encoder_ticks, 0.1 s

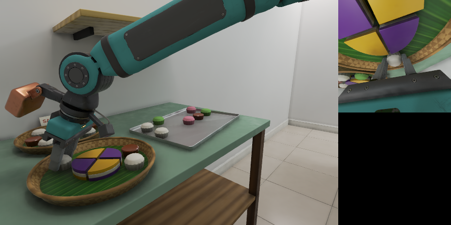R joints -47 16 97 -1 40 0, 632 604 26, 31 32 -89, -73 69 -1, 39. Camera 144 637 241, 78 -57 -25, -60 -80 -4
1517,2226,3153,2042,2505,2052,39

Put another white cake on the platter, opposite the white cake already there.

1518,2225,3157,2046,2498,2050,54
